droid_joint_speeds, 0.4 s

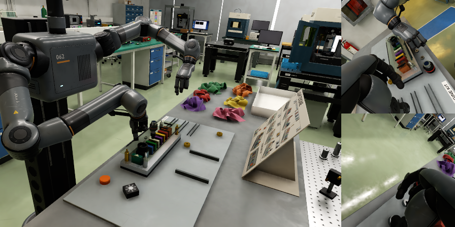R joints 40 35 -51 119 77 -76 -41, 402 53 42, 6 3 -100, -41 91 0, 18, tips 17 22 107, 26 68 109, 6 44 75, -13 40 66. L joints 101 104 -117 100 -35 64 92, 467 319 188, 0 0 -100, -18 98 0, 14, tips 17 -25 124, 25 -67 124, 6 -44 75, -13 -40 66. Torso joints 655. Base. Camera 888 -692 545, -38 83 -40, 89 44 7

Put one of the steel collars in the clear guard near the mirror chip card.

[-0.31, 0.16, -0.07, 0.34, -0.71, 0.44, 0.08, 0.84, 0.000, 0.004, 0.002, 0.000, 0.003, 0.003, 0.000, 0.000, 0.000, 0.000, 0.000, 0.003, 0.00, 0.00, 0.00, -0.01, 0.00, 0.00, -0.01, 0.86, 0.000, 0.000, 0.000, 0.000, 0.000, 0.000, 0.000, 0.000, 0.000, 0.000, 0.000, 0.000, 0.000, 0.000, 0.000, 0.000]
